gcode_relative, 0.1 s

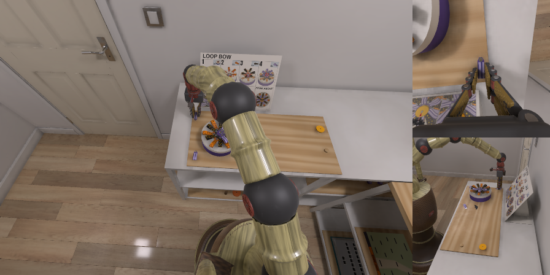R 622 491 31, 1 0 -100, -21 98 0, 17. Base. Camera 42 221 850, 47 17 -86, 34 -94 0

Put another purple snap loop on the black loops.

G91 G1 X-0.2 Y-0.4 Z9.7 A0.0 B0.0 C0.0 S10.7
